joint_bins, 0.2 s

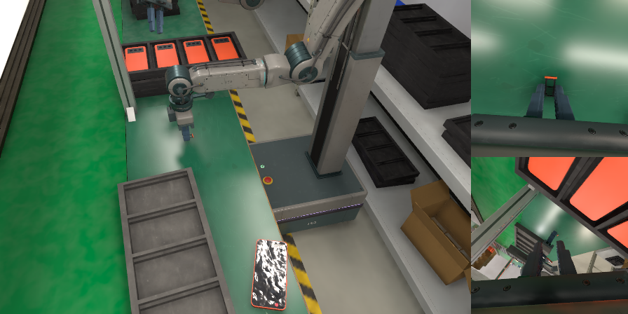R joints 19 6 94 51 -98 65, 588 -137 976, 12 70 -70, -75 -40 -53, 21. L joints 14 -7 77 -7 -91 4, 550 179 772, 0 0 -100, -4 100 0, 15. Torso joints 887. Camera 585 988 1553, -16 -65 -74, -97 23 1

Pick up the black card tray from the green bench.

128 128 128 128 128 128 49 128 128 128 128 128 128 27 128
